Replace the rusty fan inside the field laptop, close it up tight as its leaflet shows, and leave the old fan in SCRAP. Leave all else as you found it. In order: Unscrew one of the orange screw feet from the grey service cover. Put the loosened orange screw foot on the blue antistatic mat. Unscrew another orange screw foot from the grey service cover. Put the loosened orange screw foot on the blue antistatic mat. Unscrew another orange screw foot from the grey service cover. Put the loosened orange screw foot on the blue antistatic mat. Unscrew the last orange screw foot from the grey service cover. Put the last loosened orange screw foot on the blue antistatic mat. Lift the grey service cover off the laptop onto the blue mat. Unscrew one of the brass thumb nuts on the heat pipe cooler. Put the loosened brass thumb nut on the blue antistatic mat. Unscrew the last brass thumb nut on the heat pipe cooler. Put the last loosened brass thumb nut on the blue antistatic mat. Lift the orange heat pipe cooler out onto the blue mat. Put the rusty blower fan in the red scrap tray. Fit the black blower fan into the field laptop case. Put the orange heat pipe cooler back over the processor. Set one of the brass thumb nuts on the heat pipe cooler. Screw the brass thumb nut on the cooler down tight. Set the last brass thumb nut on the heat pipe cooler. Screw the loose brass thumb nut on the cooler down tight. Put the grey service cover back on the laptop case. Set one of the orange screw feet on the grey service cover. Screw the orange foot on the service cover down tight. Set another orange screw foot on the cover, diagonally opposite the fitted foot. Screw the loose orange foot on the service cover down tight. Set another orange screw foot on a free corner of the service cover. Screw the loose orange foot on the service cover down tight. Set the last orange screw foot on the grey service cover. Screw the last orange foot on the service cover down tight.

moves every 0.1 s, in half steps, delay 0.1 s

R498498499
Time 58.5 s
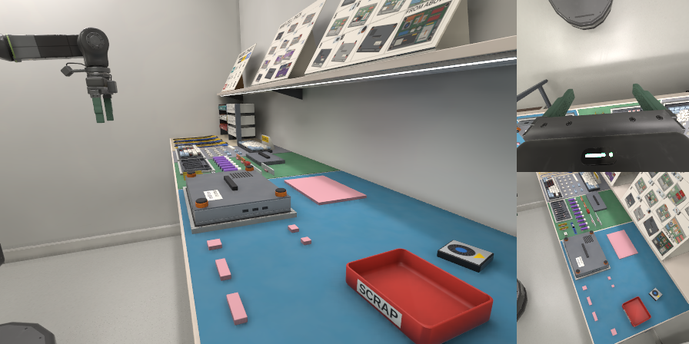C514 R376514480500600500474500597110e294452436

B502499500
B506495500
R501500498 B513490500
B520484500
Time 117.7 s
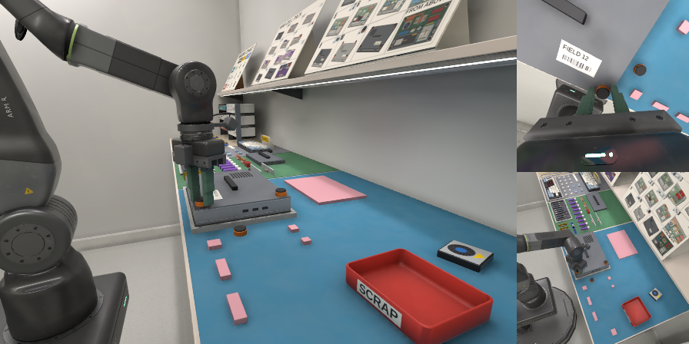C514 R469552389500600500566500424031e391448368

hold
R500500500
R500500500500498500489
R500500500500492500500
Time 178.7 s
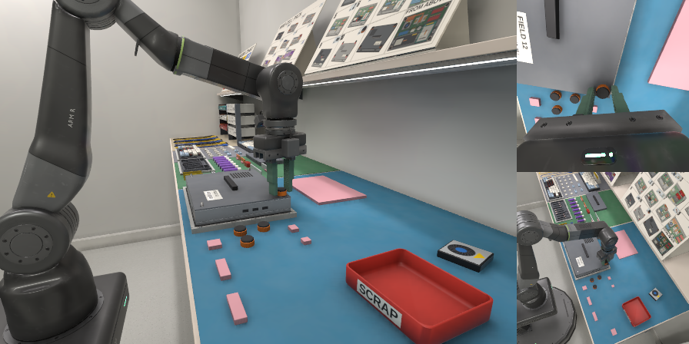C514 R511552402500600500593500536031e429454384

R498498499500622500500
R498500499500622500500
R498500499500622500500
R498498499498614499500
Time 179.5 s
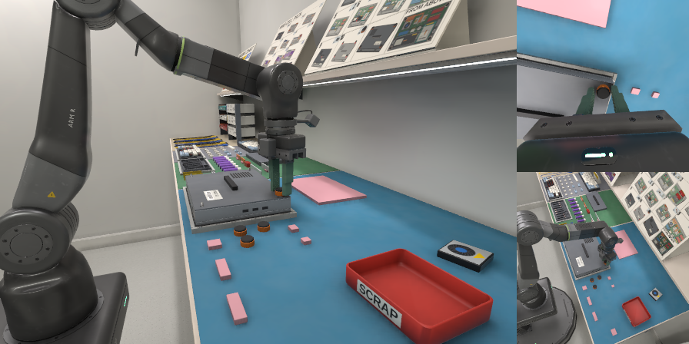C514 R511552402500600500557500418031e428454384

R498500499
R498500499500500500489
R498500499500494500500
R498498499500480500500
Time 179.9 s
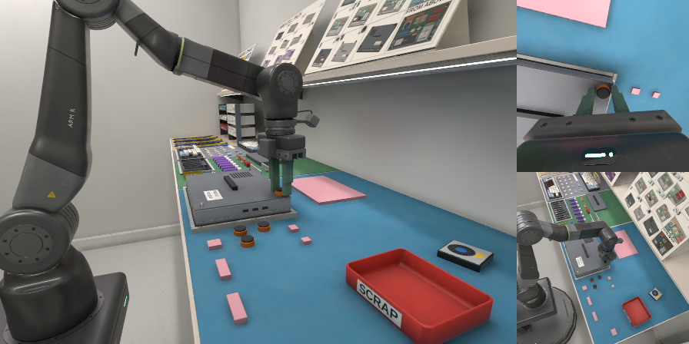C514 R511552402500600500558500418031e429454384

R498498499500442500500
R498498499500402500500
R498498499500382500500
R498498499500378500500
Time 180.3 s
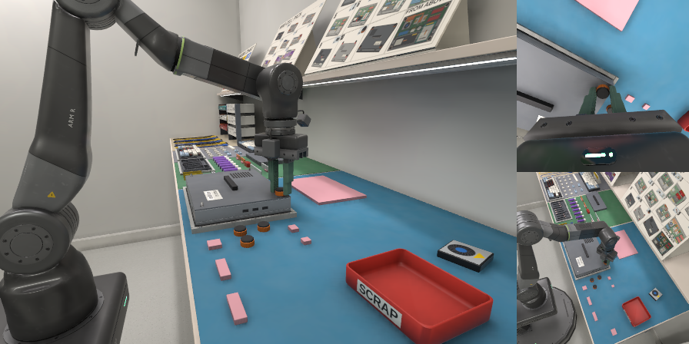C514 R511552402500600500590500457024e429454384

R498498499500378500500
R498498499500378500500
R498498499500378500500
R498498499500378500500
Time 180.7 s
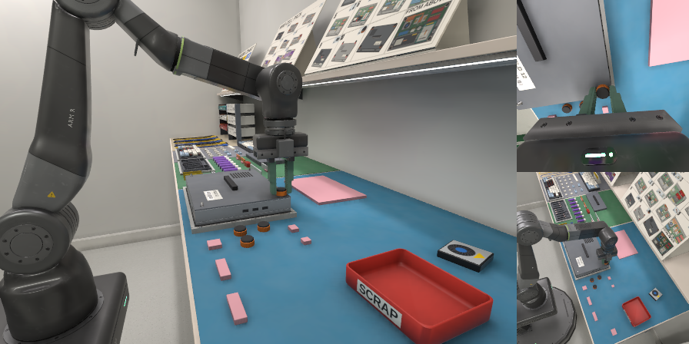C514 R510552402500600500590500543024e428454384

R498498499500378500500
R498498499500378500500
R498498499500378500500
R498498499499378502500
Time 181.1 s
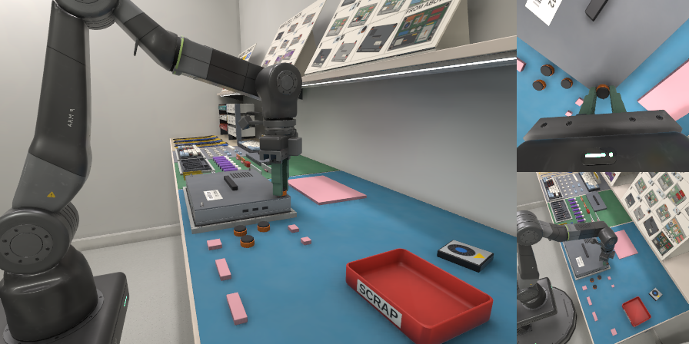C514 R510552402500600500522500597024e428454384

R498498499499378502500
R498498499500378500500
R498498499500378500500
R498498499500378500500
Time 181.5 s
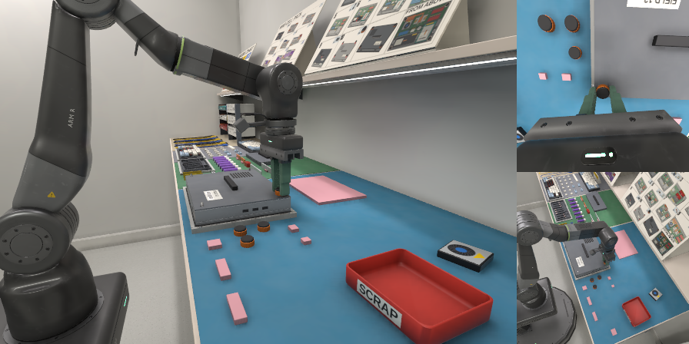C514 R510552402500600500438500578024e428454384

R498498499500378500500
R498498499500378500500
R498498499500378500500
R498498499502378501500
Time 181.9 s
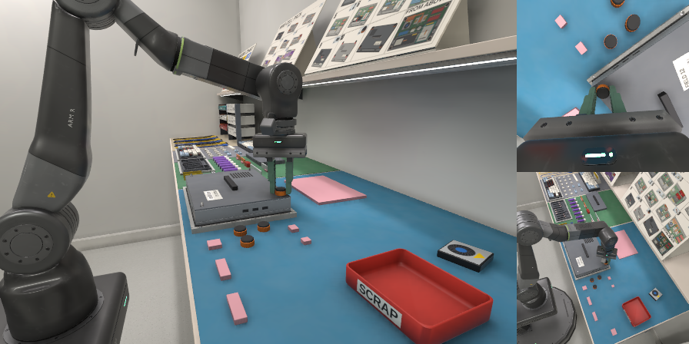C514 R511552402500600500400500501024e428454384

R498498499500378500500
R498498499500378500500
R498498499500378500500
R498498499500378500500
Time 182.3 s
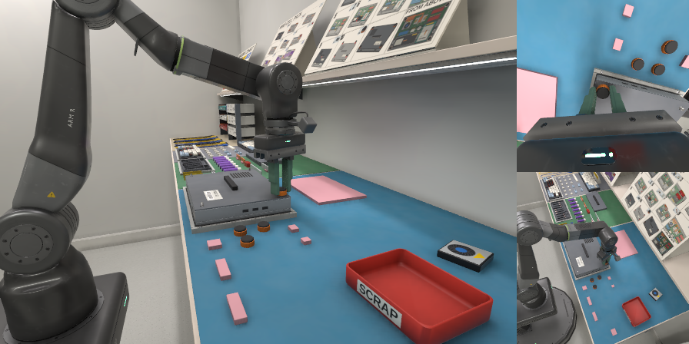C514 R511552402500600500437500422024e428454384

R498498499500378500500
R498498499500386500500
R498498499500426500500
hold
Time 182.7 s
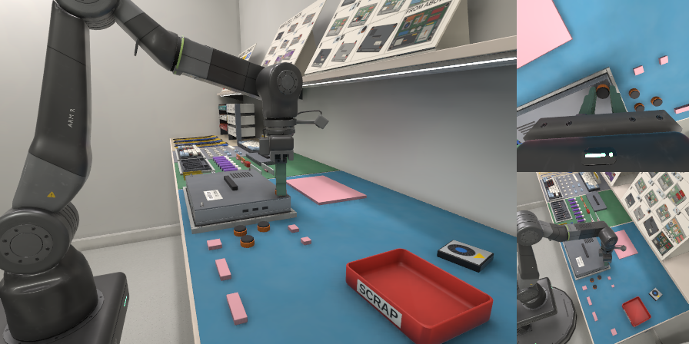C514 R511552402500600500515500401024e428454384

hold
R498498499500500500500
hold
R498498499500500500510
R498498499500506500507
R498498499500520500500
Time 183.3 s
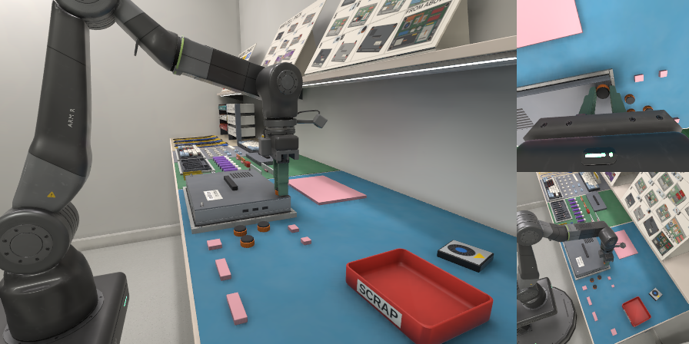C514 R511552402500600500519500402024e428454384

R498498499500558500500
R498498499500598500500
R498498499500618500500
R498498499500622500500
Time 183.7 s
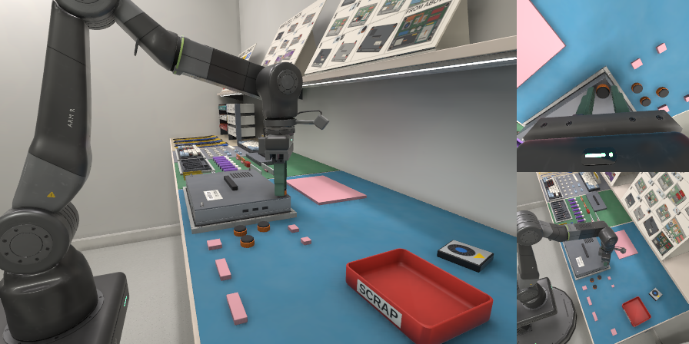C514 R511552402500600500459500409031e428454384

R498498499500622500500
R498500499500622500500
R498500499500622500500
R498500499500622500500
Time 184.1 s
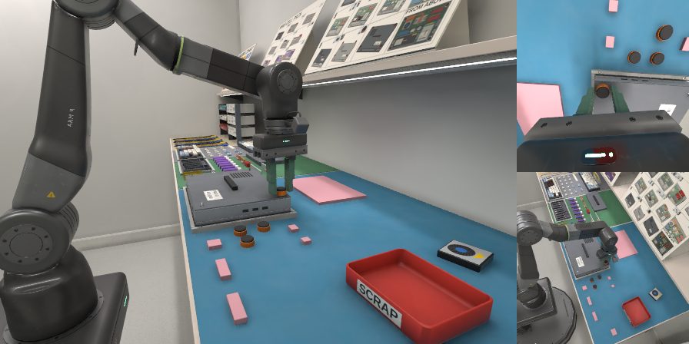C514 R510552402500600500403500475031e428454384

R498498499500622500500
R498498499500622500500
R498498499500622500500
R498500499500622500500
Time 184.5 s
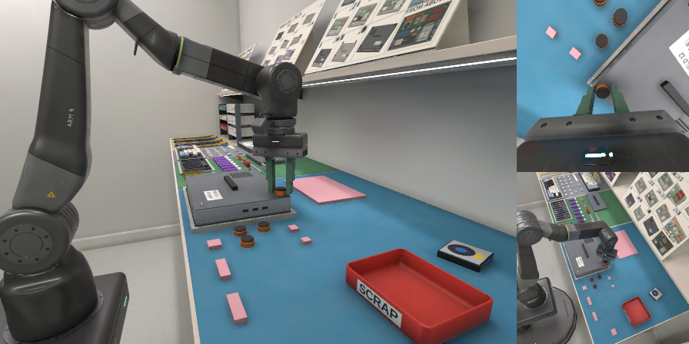C514 R510552402500600500420500560031e428454384

R498500499500622500500
R500500500500622500500
R500498500500622500500
R498498499500622500500
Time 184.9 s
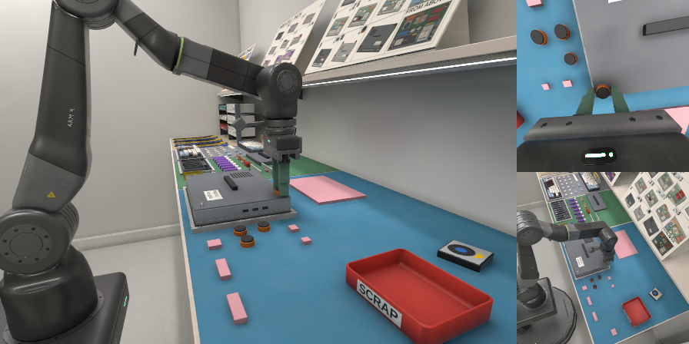C514 R511552402500600500497500600031e428454384

R498498499500622500500
R498498499500622500500
R498500499500622500500
R498500499500622500500
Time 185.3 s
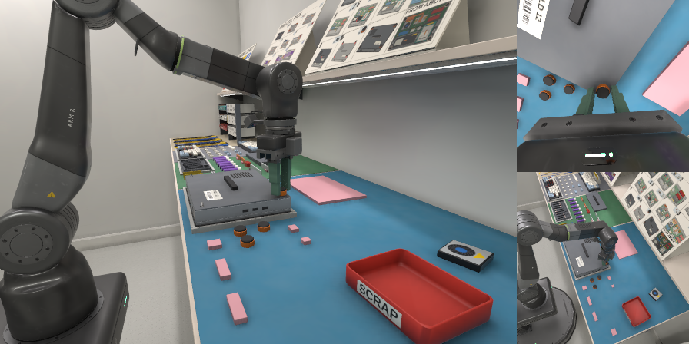C514 R510552402500600500576500565031e428454384

R498498499500622500500
R498498499500622500500
R498498499500620500500
R498500499500620500500
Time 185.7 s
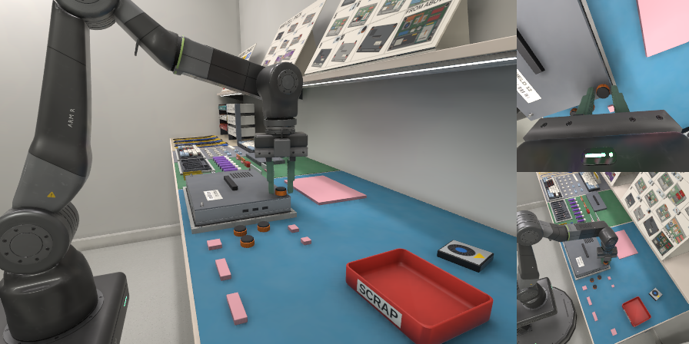C514 R510552402499600500598501481031e428454384

R498500499500622500500
R498498499498614499500
R500498500498572499500
R500498500501528498500
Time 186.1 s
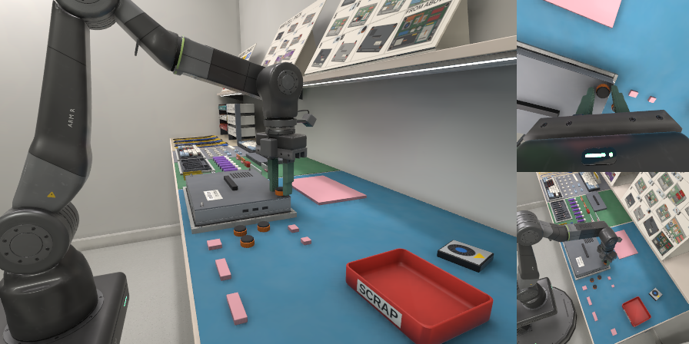C514 R510552402499600500559500419031e429454385

hold
R498498499500500500500
R498500499
R498500499500498500489
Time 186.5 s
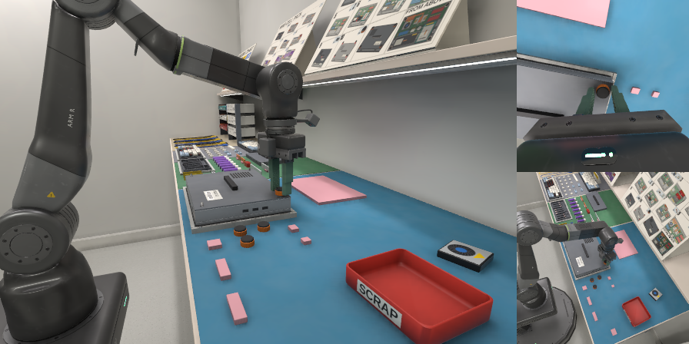C514 R511552402500600500557500418031e428454384

R498498499500494500500
R498498499500480500500
R498498499500440500500
R498500499500402500500
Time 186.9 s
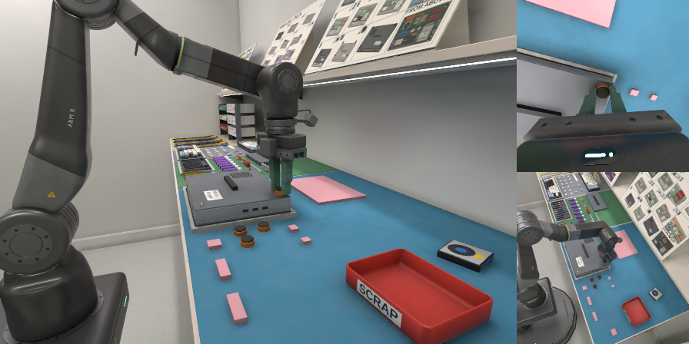C514 R511552402500600500573500431024e428454384

R498500499500384500500
R498500499500378500500
R498500499500378500500
R498500499500378500500
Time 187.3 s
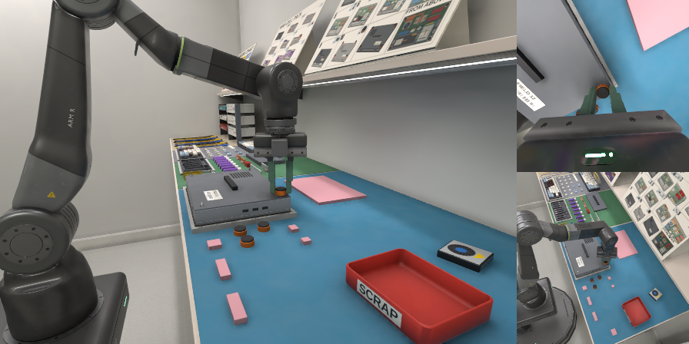C514 R511552402500600500599500511024e428454384

R498500499500378500500
R498498499502378501500
R498498499502378501500
R498498499500378500500
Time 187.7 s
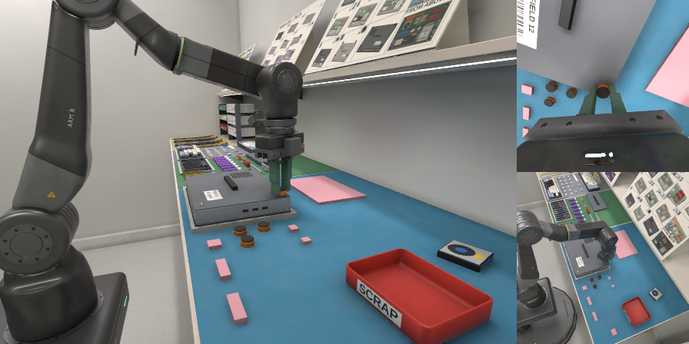C514 R511552402500600500553500585024e428454384

R498498499500378500500
R498498499500378500500
R498498499500378500500
R498498499500378500500
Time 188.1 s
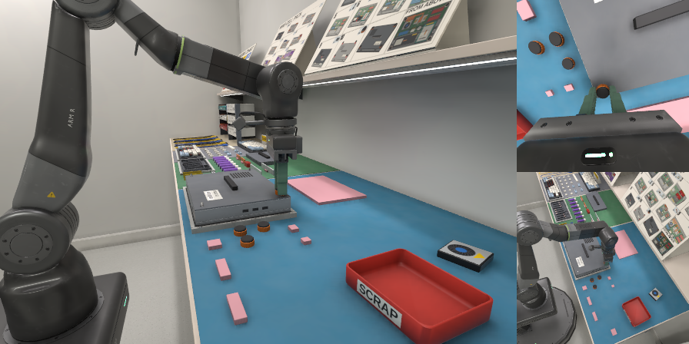C514 R511552402500600500467500594024e428454384

R498498499500378500500
R498498499500378500500
R498498499500378500500
R498498499502378501500
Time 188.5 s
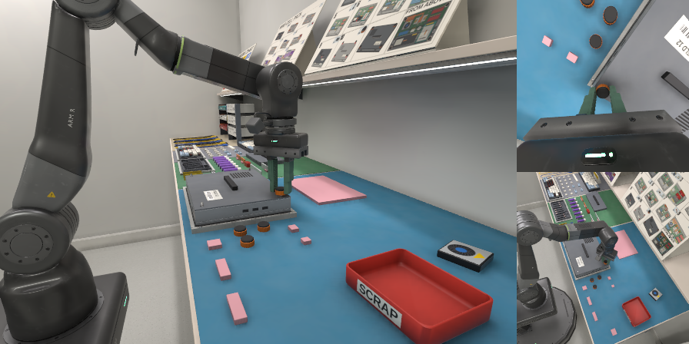C514 R511551402500600500406500533024e428454384

R498498499502378501500
R498498499500378500500
R498498499500378500500
R498498499500376500500
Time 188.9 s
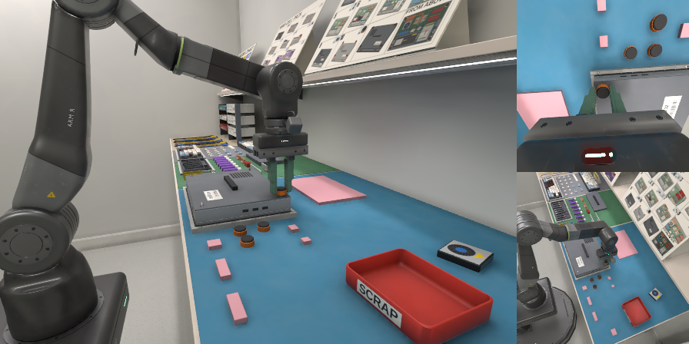C514 R511551402500600500415500447024e428454384

R498498499500378500500
R498498499500378500500
R498498499500378500500
R498498499500386500500
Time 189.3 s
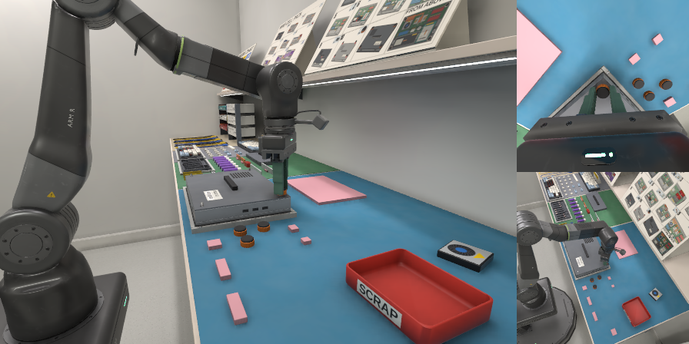C514 R511551402500600500488500401024e428454384

R498498499500428500500
R498498499500472500500
hold
hold
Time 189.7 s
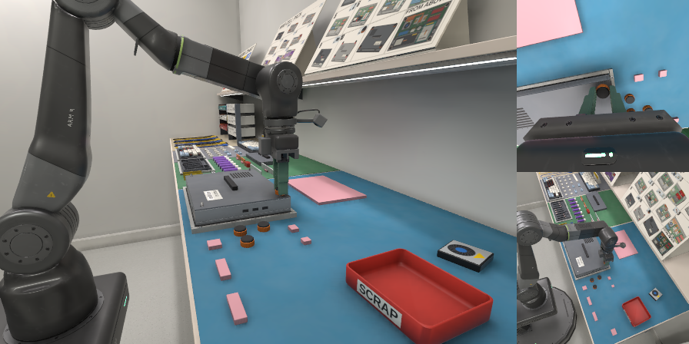C514 R511551402500600500521500402024e428454384

R498498499500506500510
R498498499500520500507
R498498499500558500500
R498498499500598500500
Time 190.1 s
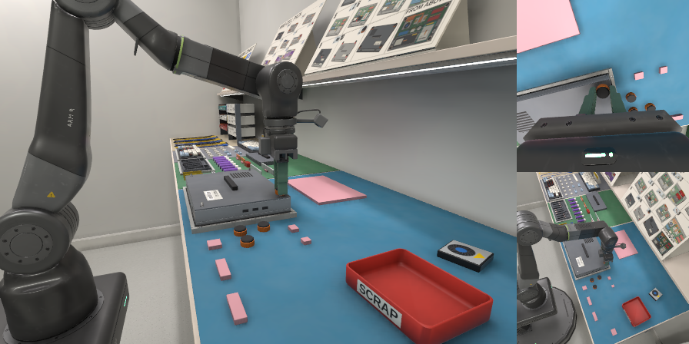C514 R511551402500600500501500400024e428454384

R498498499500618500500
R498500499499622502500
R498500499499622502500
R498500499498622499500
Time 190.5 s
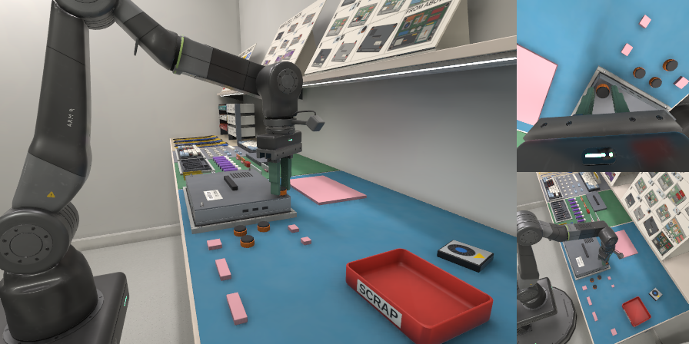C514 R510551402499600500424500435031e428454384

R498498499498622499500
R498498499500622500500
R498500499500622500500
R498500499500622500500
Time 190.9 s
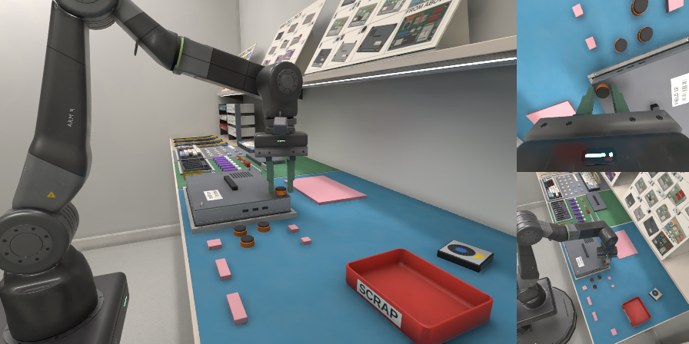C514 R510551402500600500402500519031e428454384

R498498499500622500500
R500498500500622500500
R500498500500622500500
R498500499500622500500
